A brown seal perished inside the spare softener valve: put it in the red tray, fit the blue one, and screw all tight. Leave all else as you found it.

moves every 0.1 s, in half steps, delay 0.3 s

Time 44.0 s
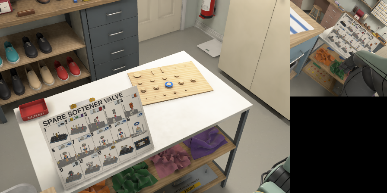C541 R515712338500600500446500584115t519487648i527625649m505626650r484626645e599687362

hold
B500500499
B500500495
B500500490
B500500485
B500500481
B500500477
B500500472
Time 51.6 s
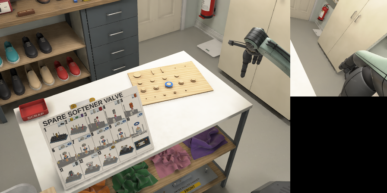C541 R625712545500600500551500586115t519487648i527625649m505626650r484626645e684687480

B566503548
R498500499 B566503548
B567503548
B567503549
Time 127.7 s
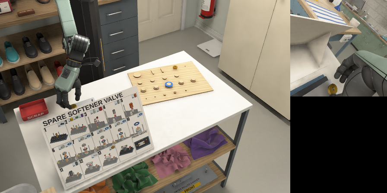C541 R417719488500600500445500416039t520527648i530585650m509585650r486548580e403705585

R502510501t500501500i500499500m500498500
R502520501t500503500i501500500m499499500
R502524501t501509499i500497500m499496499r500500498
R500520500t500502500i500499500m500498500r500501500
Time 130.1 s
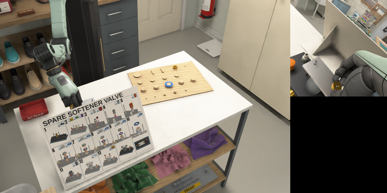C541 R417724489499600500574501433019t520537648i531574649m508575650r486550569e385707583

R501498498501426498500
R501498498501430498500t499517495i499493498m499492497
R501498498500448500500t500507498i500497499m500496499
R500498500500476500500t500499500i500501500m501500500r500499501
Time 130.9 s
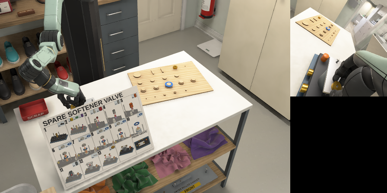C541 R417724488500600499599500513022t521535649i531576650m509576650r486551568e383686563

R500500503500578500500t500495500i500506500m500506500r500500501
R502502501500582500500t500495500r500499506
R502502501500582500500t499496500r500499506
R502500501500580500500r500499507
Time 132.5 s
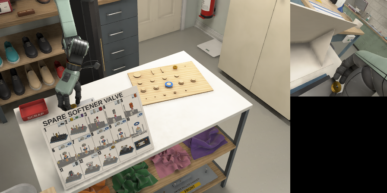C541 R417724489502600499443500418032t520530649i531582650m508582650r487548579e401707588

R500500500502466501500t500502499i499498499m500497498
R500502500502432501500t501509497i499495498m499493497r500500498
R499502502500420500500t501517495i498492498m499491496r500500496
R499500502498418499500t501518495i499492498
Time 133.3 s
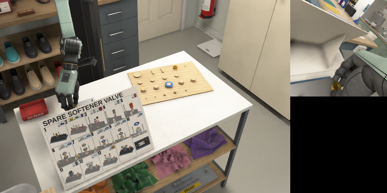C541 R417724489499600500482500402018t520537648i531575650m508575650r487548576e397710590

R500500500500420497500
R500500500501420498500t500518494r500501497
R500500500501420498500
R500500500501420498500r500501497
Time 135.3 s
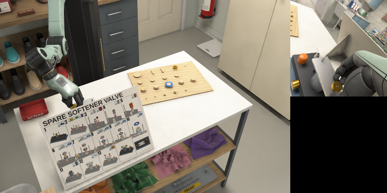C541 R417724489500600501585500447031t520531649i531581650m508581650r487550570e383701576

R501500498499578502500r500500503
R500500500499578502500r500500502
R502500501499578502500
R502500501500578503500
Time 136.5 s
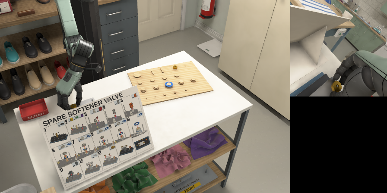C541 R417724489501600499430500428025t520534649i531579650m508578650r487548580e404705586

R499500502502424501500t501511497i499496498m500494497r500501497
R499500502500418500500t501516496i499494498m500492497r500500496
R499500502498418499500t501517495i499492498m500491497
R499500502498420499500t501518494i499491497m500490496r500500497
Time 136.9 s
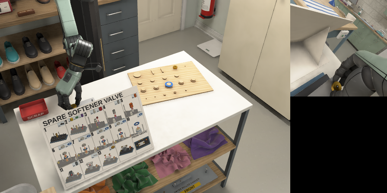C541 R417724489500600500445500417021t520536649i531576650m508576650r487548579e403705586

R500498500501420498500r500500497
R500500500501420498500r500500497
R500500500500420497500t500517495i498492498r500501497
R500498500500420497500r500501497
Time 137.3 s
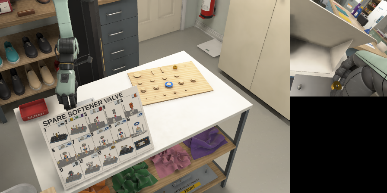C541 R417724489499600500504500400019t521538648i531575650m508575650r487549575e394711591

R498498499501420498500
R498500499501420498500m499491497r500501497
R500500500501420498500
R500498500501420498500
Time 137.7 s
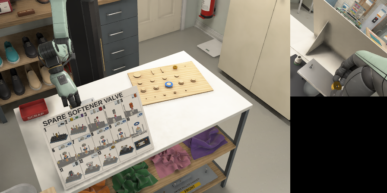C541 R417724489499600500561500421019t520537648i530575650m508575650r487549571e387708586

R498500499501420498500i499493498r500501498
R500500497500426500500
R501498498500432500500
R501498498500446500500t500509498i500496499m500496499
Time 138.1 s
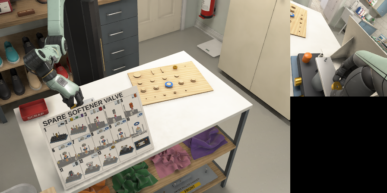C541 R417724489500600500596500472019t520537648i530575650m508575650r487550569e383699574

R501500498500470500500t499500500i499500500m500501500r500499501
R500500500500488500500t500499500i500501500
Rm500501500
Rt499500500i500501500m500501500
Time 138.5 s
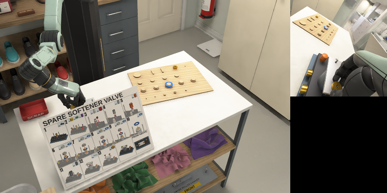C541 R417724488501600500598500518019t520536649i531575650m508574650r486551567e383685563

Rt499499500i500501500m500501500
R500500500t499495500i500505500m500506500r500500501
Rt499494500i500506500m500508500r500499506
R500500500500506500500i500505500m500506500r500499506
R500500500500532500500t500499500m500502500r500499507
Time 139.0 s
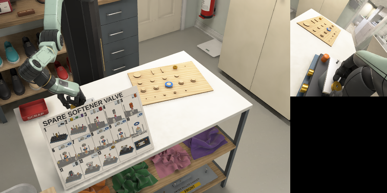C541 R417724488501600500598499520024t520534649i531577650m508577650r487550568e383684561

R499500502500558500500r500499506
R500500503500568500500r500499505
R500500503500574500500
R502500501500580500500
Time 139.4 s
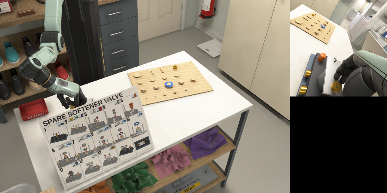C541 R417724488500600500600500504035t519529649i531583650m508583650r487549575e383687564

R500502500500582500500m501500500
R502502501500582500500
R502500501499580502500
R502500501499578502500
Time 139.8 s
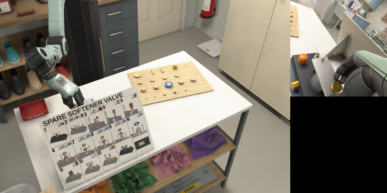C541 R417724489500600500585500447034t519530649i531583650m508583650r487548579e383701576

R502500501499578502500
R501502498500578503500
R501502498500576503500
R502500501500576503500
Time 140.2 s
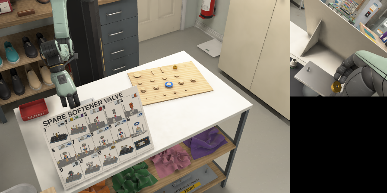C541 R417724489501600500538500407034t519530649i531583650m509583650r487548579e387709587

R502500501500578503500
R503500500500580503500
R501500498500576503500t500504500i500497500m500496500
R501500498502570501500t500507500i500493500m500492500
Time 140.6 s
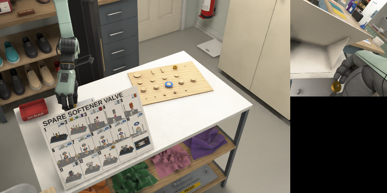C541 R417724489501600500479500402034t519530649i531583650m509583650r487548579e395710590

R503500500502552501500t500510500i500490500
R503500500500528503500t500505500i500495500m500494500
R500500500502492501500t501500500i500499500m500498499
R500500500502450501500t501507498i499497499m499495498r500500499
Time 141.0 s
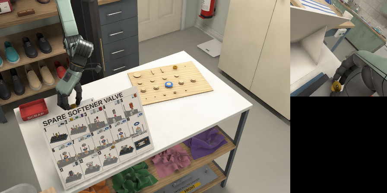C541 R417724489501600499431500428025t519534649i531578650m509578650r487548579e404705586

R499500502502424501500t502514495i499493497m499492496r500500497
R499500502500418500500t501520494i499491497m499490496r500500496
R499500502498420499500
R499500502498420499500i499491498r500500497
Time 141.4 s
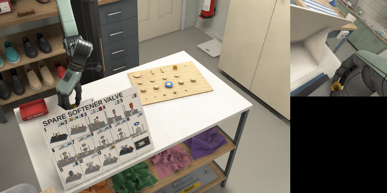C541 R417724489500600500445500417021t520536649i531576650m508576650r487548579e403706586

R498500499501420498500t499517495r500500497
R498500499501420498500r500500497
R498500499500420497500r500501497
R500500500500420497500t499518494r500501497
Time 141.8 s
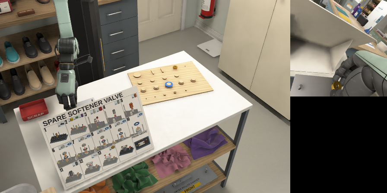C541 R417724489499600500504500400018t521538648i531575650m508575650r487548574e394711591

R498500499501420498500
R498500499501420498500r500501497
R500500497501420498500
R500500497501418498500
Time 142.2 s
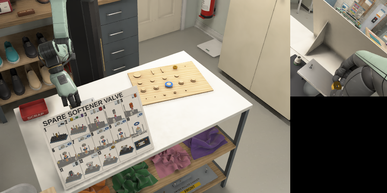C541 R417724489500600500561500421018t520537648i531574650m508575650r487549571e387709586

R498500499501418498500r500502499
R501500498500424500500
R501500498500430500500
R501500498503446500500t499509498i499496499m500496499
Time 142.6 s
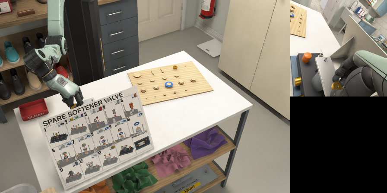C541 R417724489500600499596500472018t520537648i531574650m508575650r487550568e382699574

R501500498502470501500t500501500i499500500m500500501r500499500
R501500498500504500500t500499500i500501500m500501500
R500500500502540501500
R500500500502562501500t499500499i500501499m500501499
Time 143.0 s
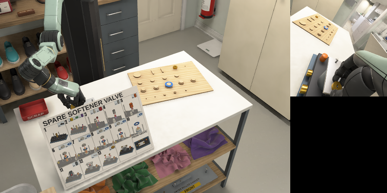C541 R417724488500600500598500517019t520537649i531574650m508575650r487552568e383685563

R500502503500572500500t500500499i500501500m500501500
R500502503500578500500t500496500i500505500m500505500r500499501
R502500501500582500500t500494500i500507500m500506500r500498506
R502500501500582500500i500505500r500497507
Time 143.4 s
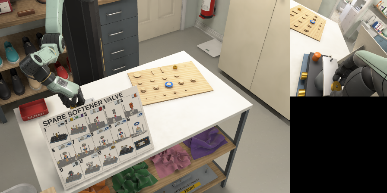C541 R417724488500600500599500485023t519534648i531576650m508576650r487551568e382692567

R502502501499582502500t500498500r500499509
R502502501499580502500r500500506
R502500501499578502500r500501504
R500500500499578502500r500500502
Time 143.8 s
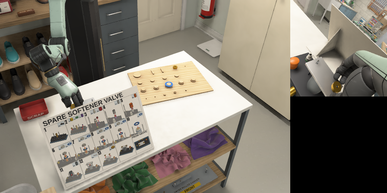C541 R417724489500600500571500430034t519529648i531582650m508582650r487548574e384705581

R502500501499578502500
R503502500502578501500r500500501
R503502500502578501500
R501500498500578503500
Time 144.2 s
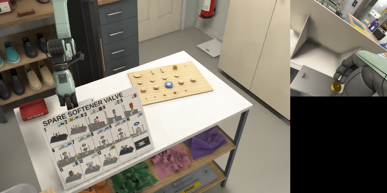C541 R417724489501600500518500402034t519530648i531582650m508582650r487548579e390711589

R500500500502578504500i500499500m501499500
R502500501502574504500t500504500i500495500m501496500
R503500500500564503500t500507500i500492500m500492500
R501500498500542503500t500510500i500495500m500494500
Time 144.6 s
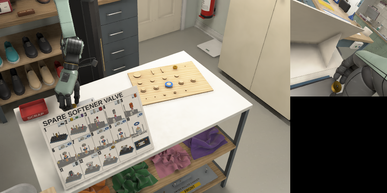C541 R417724489501600500459500409034t519530648i531582650m508582650r487549580e398709590

R500500500502516501500t500503500i499495500m500495500
R499500502502476501500t500498500i499499500m500499500
R499500502502438501500t501504498i499496499m500496498r500500499
R499500502500420500500t501513496i499493498m499494497r500500496
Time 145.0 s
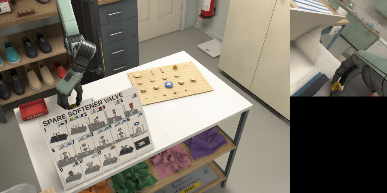C541 R417724488500600499426500432021t519536649i531576650m508577650r487549580e405703585

R500500500500418500500t501518495i499490497m499492497
R500500500500420500500r500500496
R499500502501420498500i499490497m500492497r500500497
R499500502500420497500t501517495r500500497
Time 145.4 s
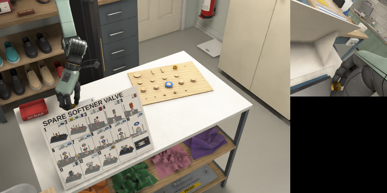C541 R417724489500600500464500407020t520536648i531575650m508575649r487549577e400708589

R500500500500418497500i498490497r500500497
R500500500501418498500r500501497
R500500500501420498500
R498500499501420498500r500501497
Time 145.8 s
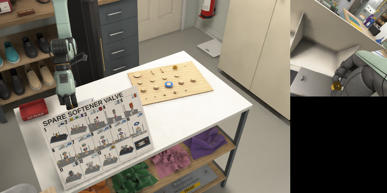C541 R417724489499600500525500403018t520537648i531574650m508575649r487549573e391711590

R498500499501420498500
R498500499501420498500
R500500500501418498500r500501498
R500500500501422498500
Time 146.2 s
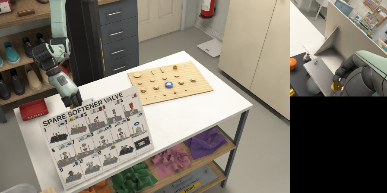C541 R417724489499600500577501436019t519537648i531574650m508574649r487550570e385706582

R500500500501428498500
R501500498501434498500t502513497i499492498m500494498r500501500
R501500498500454500500t501505499i500497499m500498499r500500501
R500500500t499500500i500501500m500501500
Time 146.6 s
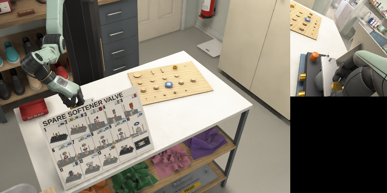C541 R417724489500600499600500491019t519537648i531574650m508574649r487551568e382694570

R500500500502520501500t499500500r500499500
R500500500502552501500t499500500i499501500m500501500
R499500502500566500500t500499500i500501500m500501500
R500502503498574499500t500498500i500503500m500503500
